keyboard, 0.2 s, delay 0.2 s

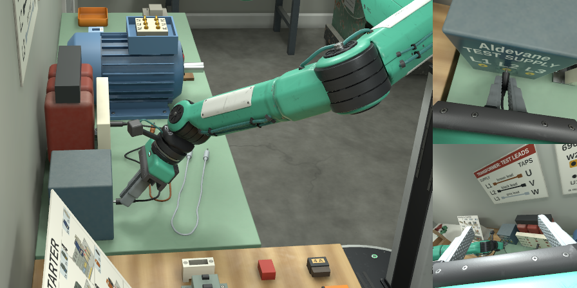R 1 326 1646, -69 22 -68, -62 31 73, 110. L -140 816 1218, -60 80 -10, -16 0 99, 12. Camera 871, 2 49 87, 100 -5 0

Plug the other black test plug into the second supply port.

L> a6 s1 x12
